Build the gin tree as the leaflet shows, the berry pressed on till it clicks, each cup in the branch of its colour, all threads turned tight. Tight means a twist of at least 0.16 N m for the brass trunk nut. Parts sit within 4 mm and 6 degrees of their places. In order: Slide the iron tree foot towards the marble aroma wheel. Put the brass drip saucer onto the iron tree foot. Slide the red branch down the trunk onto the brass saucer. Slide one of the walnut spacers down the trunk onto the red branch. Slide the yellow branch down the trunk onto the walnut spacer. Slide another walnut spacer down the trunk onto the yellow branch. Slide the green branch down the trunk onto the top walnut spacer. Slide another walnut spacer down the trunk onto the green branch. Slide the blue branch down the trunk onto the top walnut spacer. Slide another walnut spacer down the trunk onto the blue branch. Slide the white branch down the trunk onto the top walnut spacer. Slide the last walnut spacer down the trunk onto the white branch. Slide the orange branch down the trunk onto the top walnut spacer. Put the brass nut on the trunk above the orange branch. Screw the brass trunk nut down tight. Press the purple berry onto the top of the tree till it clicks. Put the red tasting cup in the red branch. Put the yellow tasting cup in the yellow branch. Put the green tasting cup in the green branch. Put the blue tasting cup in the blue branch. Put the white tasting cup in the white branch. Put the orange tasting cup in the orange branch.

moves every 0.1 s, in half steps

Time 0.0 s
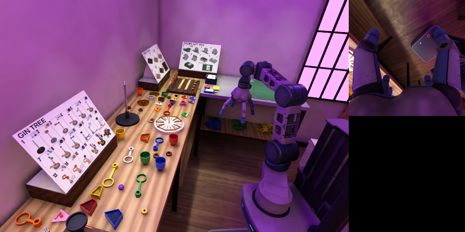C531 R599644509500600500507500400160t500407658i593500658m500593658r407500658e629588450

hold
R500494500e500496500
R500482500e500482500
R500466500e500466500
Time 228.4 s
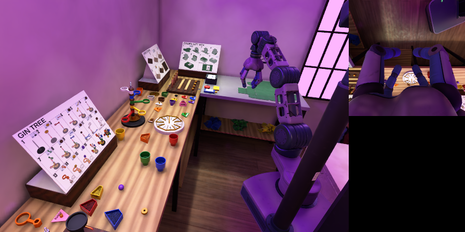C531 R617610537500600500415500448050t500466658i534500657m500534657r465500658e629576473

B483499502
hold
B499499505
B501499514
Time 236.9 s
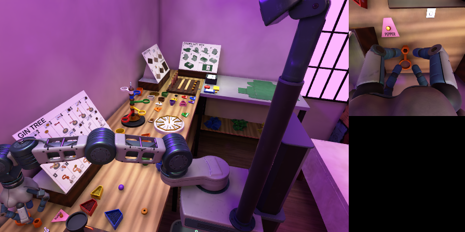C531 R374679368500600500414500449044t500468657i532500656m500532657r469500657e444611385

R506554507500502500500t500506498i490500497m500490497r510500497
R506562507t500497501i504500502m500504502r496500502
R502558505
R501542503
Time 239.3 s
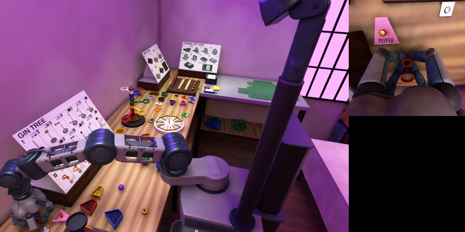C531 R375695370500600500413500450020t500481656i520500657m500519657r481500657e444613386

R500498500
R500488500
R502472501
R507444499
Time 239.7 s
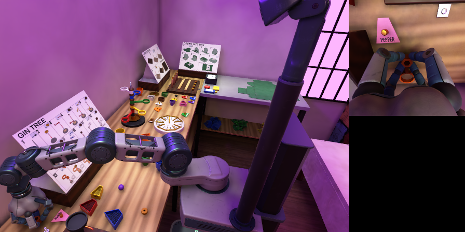C531 R376691370500600500413500450020t500481656i520500656m500519657r481500657e444612387

R514420497
R534404490
R555400488501498498500
R567398491501496498500
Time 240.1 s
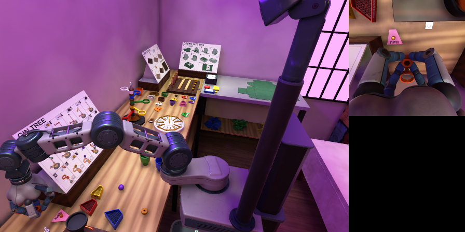C531 R384671368500600500414500449020t500481656i520500656m500519657r481500657e451596387

R569400500501496498500
R570404518501492498500
R569408537501488498500
R567416554501486498500
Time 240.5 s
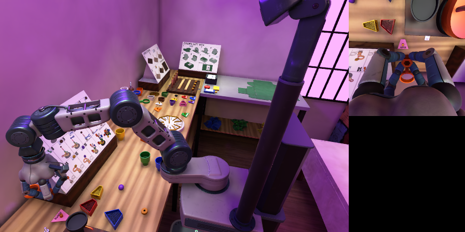C531 R398651373499600500418499443020t500481656i520500656m500519657r481500657e466578392

R563422567501484498500
R557426578501482498500
R551430586499482497500
R541436595499482497500
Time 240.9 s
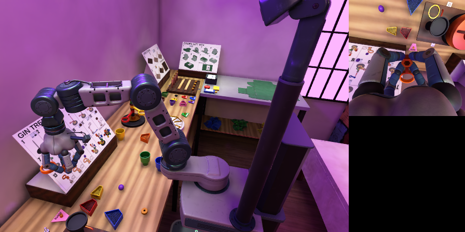C531 R409638387499600500424499435020t500481656i520500656m500519657r481500657e480569403

R529440603501482498500
R515442606501484498500
R505446608501484498500
R494454608501484498500e488508556
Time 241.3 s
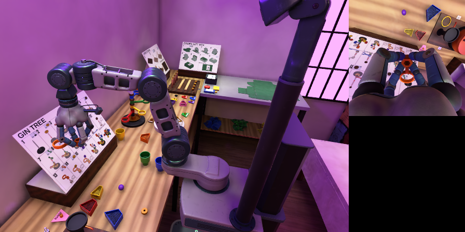C531 R413624411499600500434500425020t500481656i520500656m500519657r481500657e485567414

R487462599501486498500
R487474574501492498500
R490484546500496500500
R493492521
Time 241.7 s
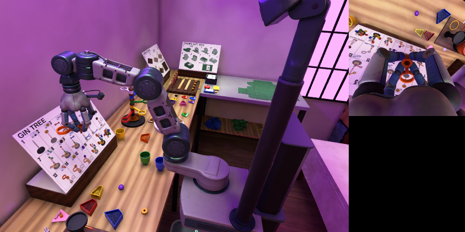C531 R411619425500600500439500421020t500481656i520500656m500519657r481500657e481569421

hold
hold
hold
hold
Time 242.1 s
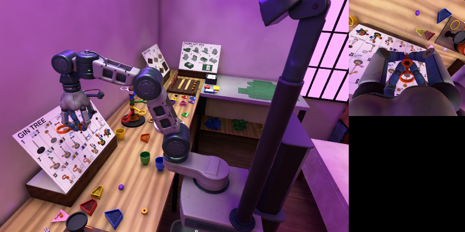C531 R411619426500600500439500421020t500481656i520500656m500519657r481500657e481569422

B499500501
B498500507
B495500515
B492500524
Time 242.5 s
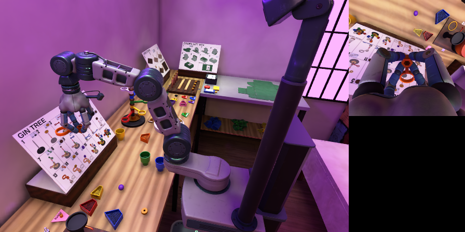C531 R411619421500600500441500419020t500481656i520500656m500519657r481500657e482569420

R502498496500498500500 B489500531
R501498498 B487500539
B485499546
B482499552
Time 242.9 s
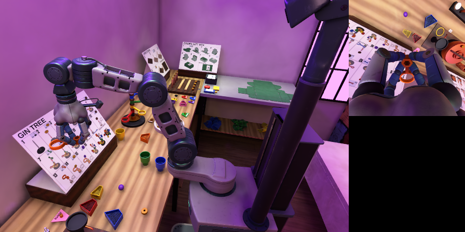C531 R416619400500600500452500412020t500481656i520500656m500519657r481500657e486569409

R501498498t500519489i467500478m500466477 B480499556
B478499562
B477498568
R501500498 B475498572
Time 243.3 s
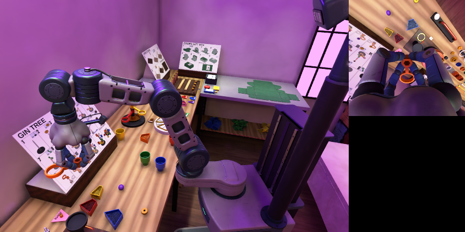C531 R430619370500600500471500404020t500481656i520500656m500519657r481500657e495569393

B474498574
B473498576
B472498579
B471498580
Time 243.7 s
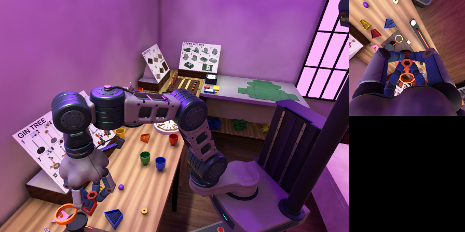C531 R454619338500600500494500400020t500481656i520500656m500519657r481500657e511569377

R502498501 B472498581
B472498581
R500500500 B472498580
B472498578
